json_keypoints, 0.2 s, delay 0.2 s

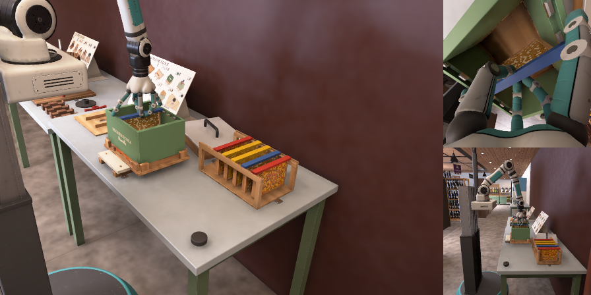R 442 115 190, 0 0 -100, 1 -100 0, 20, tips 0 -18 147, 103 -33 137, 10 15 146, -10 14 147, -102 -33 138. Base. Camera -189 -1037 718, 60 65 -46, 75 -65 6
{"arm": {"points": [442.7, 115.0, 310.4, 442.3, 135.1, 190.5, 442.7, 95.5, 190.4], "thumb": [0.0, -18.3, 146.9], "index": [102.6, -33.3, 137.2], "middle": [10.3, 14.5, 146.3], "ring": [-9.9, 14.1, 146.9], "little": [-102.3, -33.0, 137.6]}, "base": [0.0, 0.0, 0.000]}

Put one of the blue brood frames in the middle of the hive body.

{"arm": {"points": [442.5, 115.1, 309.7, 442.1, 137.9, 189.8, 442.6, 92.8, 189.7], "thumb": [0.0, -21.8, 147.2], "index": [102.0, -33.1, 137.7], "middle": [11.6, 16.6, 146.6], "ring": [-11.3, 16.3, 147.1], "little": [-102.5, -32.9, 137.6]}}
